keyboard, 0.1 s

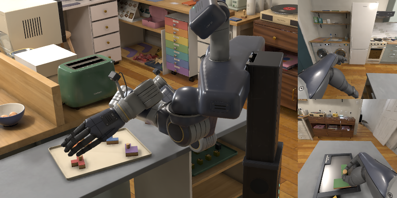R 70 980 2087, -15 85 50, 96 0 28, 5, tips 15 31 125, 16 58 126, 7 43 68, -10 42 60, -22 40 54. L -231 677 1238, -64 74 21, 53 22 82, 96, tips 15 12 123, 21 -106 124, 4 -106 125, -13 -107 122, -28 -104 102. Base. Camera 1038, -2 41 91, 100 5 0

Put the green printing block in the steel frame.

R> f3 x5
